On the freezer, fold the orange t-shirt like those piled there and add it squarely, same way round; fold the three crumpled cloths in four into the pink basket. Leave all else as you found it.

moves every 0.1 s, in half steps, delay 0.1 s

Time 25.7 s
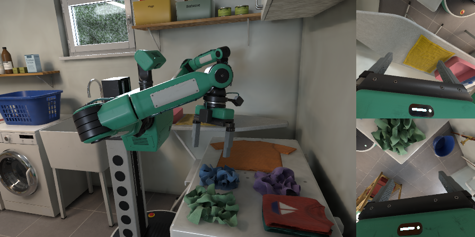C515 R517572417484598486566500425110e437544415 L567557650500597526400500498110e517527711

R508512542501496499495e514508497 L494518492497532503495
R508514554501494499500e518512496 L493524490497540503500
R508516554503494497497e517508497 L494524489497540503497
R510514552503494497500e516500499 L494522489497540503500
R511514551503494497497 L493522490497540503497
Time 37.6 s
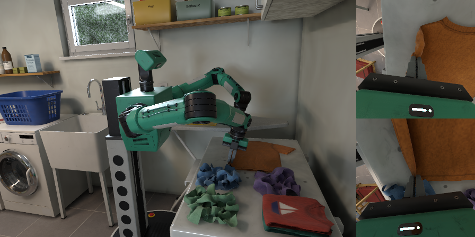C515 R553630518477597508592525469004e514544444 L572617582476597508592525469002e563542666

R508500497504500513500 L547498484504500510500
R508500497503500511500 L545504486506500511500
R510500496503500511500 L542508486504500513500
R508502497504500513500 L542512486503500511500
R507504496504500513500 L538516487504500510500
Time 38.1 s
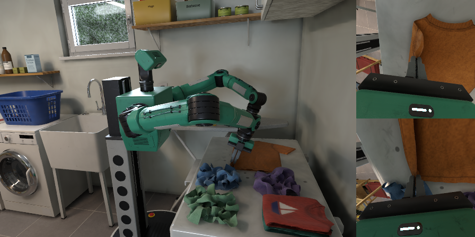C515 R556630517466593511588536470004e516547446 L585617578466593511588536470002e567545656

R506504497504500513500 L534520489506500511500e514524452
R506504497504500513500 L531524489506500511500e514528449
R504506499504500510500 L530528490503500511500e514534452
R504506499503500511500 L524532493503500511500e513538456
R504506499504500513500 L518532496504500513500e510534456
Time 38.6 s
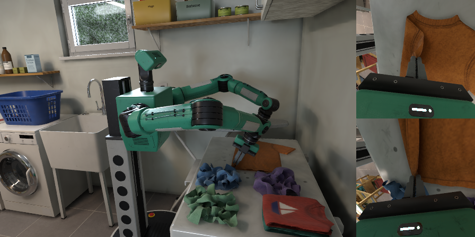C515 R558632516456589515584547472004e519551448 L594623574456588515584547472002e571552644

R501506499504500513500 L513534496506500511500
R500508500504500513500 L510536496506500511500
R499508501503500511500 L504536499504500510500
R499504501 L500522500501500507500
R497500500501500501500
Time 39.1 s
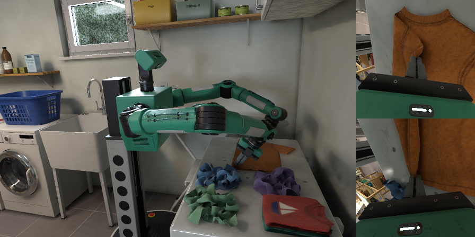C515 R559634515446582518578557474004e522556450 L598633573447583518578556474002e573561635

hold
hold
hold
R499500501
hold
hold
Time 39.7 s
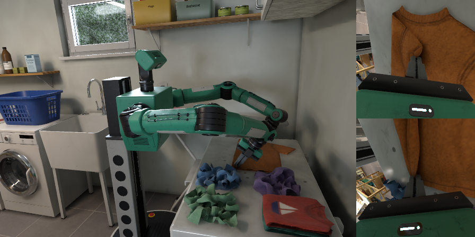C515 R559634515446582518578557474004e522556450 L598634573446582518578557474002e573562635

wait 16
R496496501500500500510 L494496503500500500510
R492494503500500500519 L492494503500500500520
R490494504 L492494503
R493498501 L494496503
R506498497 L507496499
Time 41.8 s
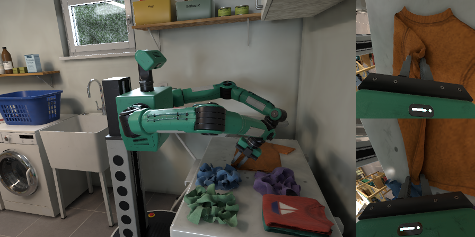C515 R558633516446582518578557474023e522556449 L597633573446582518578557474022e573562636

R518498493 L520496494
R528496492 L527496490
R534494489 L531494489
R535486487 L534486489
R531480489 L533480490
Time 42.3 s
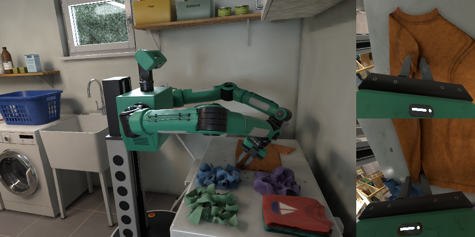C515 R565632513446582519578557474023e523557451 L604632571445582518578557474022e573563631

R520484494 L520484494e499502465
hold
hold
R497498500
hold
hold
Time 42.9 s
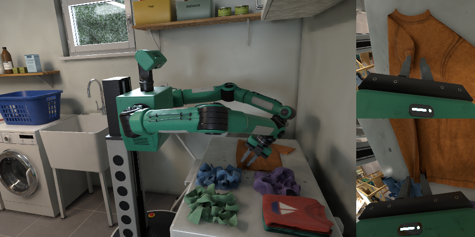C515 R568630512446582519578557474023e524557453 L607630570446582518578557474022e573563626

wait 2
R506468500500500500511e506484511 L508474497500500500511
R514442497499500499500 L521452496500500497500
R521442501496500487500 L523448500496500487500
R524462507492500475500 L518458507492500475500
R525470511489500469500 L516462510489500469500
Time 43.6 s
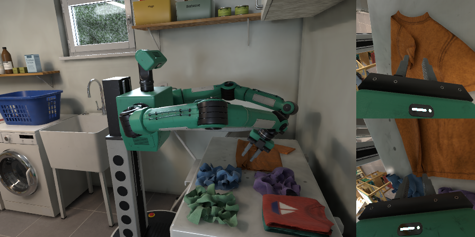C515 R571622512449584518580554473034e524551454 L611623569448584517580554473033e573560624

R527470513489500469500 L516462510489500469500e492452545
R528470511490500467500 L517464508489500469500
R528470508490500467503 L520464508490500467503
R528468508490500467500e492460508 L520464508490500467500
R527468510489500469500 L517462508489500469500
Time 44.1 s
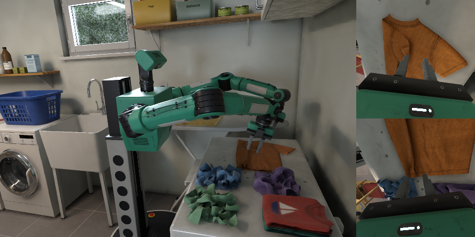C515 R579615514474596509591527469034e521541454 L616614571474596509591527469036e571547638

R527466510489500469500 L517462508489500469500
R525470508490500470500 L517464508490500470500
R516480504494500480500 L510476504494500480500
R504492501
hold
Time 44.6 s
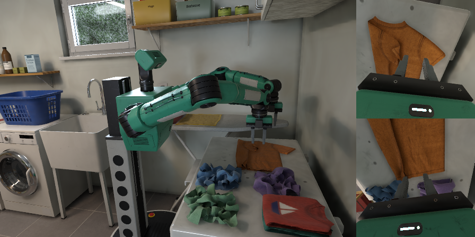C515 R586607517499600500595501468037e518532456 L621605573500600500595500468036e567540649

hold
R475518500500500500491 L467520501500500500491e499502510
R452538500499500499482 L435542503500500500482e496504524
R439550499 L419554504e496508530
R441548497500500500491 L419554501500500500491e497512525
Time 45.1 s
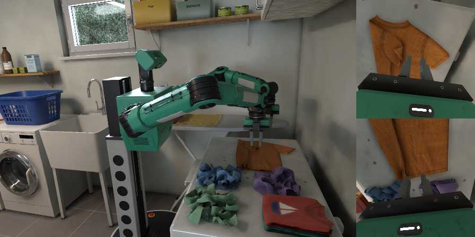C515 R581612516500600500595500468018e517533454 L615610573500600500595500468018e566540653

R442550499 L422556501e499514521
R442550499501500501491 L422556501500500500491e500514517
R442548499 L422554501e500512514
R445546499 L426552503e503514508
R465536499 L453536501e504514501
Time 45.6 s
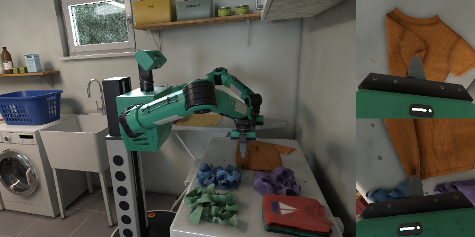C515 R566625516500600500595500468000e513536448 L595624574501600500595500468000e565542659

R487524499 L483520500e504510496
R499518501500500500500 L500512500
R501516501 L503512500
R499516501 L501510501
R497516500 L500510500
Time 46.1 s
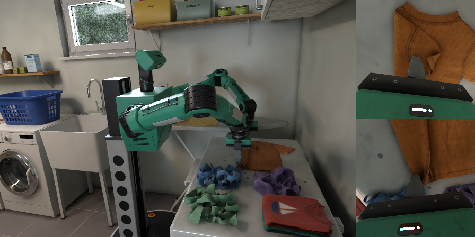C515 R562632516500600500595500468000e514539447 L589631574500600500595500468000e566544659

R497516500 L500510500
R497514500 L501510499
R494510503 L506506497
R489504503e504496507 L510500496
R484502504e501496504 L510498496
